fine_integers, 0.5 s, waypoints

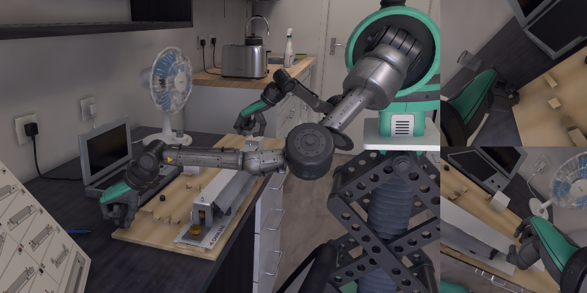R 425 -38 123, -1 0 -100, 100 1 -1, 9, tips 17 30 107, 18 65 108, 6 43 74, -10 40 66, -22 39 59. L 601 454 31, -1 0 -100, -100 -1 1, 0, tips 15 -41 124, 16 -66 125, 7 -43 70, -9 -40 62, -21 -39 56. Base. Camera 98 1131 511, 33 -89 -33, -94 -35 0
42488,-3787,12288,-22048,-22217,81,890,1712,2998,10654,1767,6455,10770,634,4322,7387,-988,4031,6587,-2152,3885,5947,60098,45359,3070,22251,-22038,-135,0,1531,-4055,12360,1566,-6633,12502,671,-4329,7046,-941,-4011,6220,-2076,-3940,5621,0,0,0

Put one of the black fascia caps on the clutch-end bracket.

42472,-3787,12299,-22049,-22218,78,885,1724,2967,10742,1702,6387,10818,628,4322,7396,-994,4030,6599,-2099,3882,5926,54192,44184,9152,22283,-22035,-145,0,1644,-5086,11989,1719,-5574,12197,674,-4333,6506,-996,-4056,5799,-2099,-4039,5274,10,-14,-2
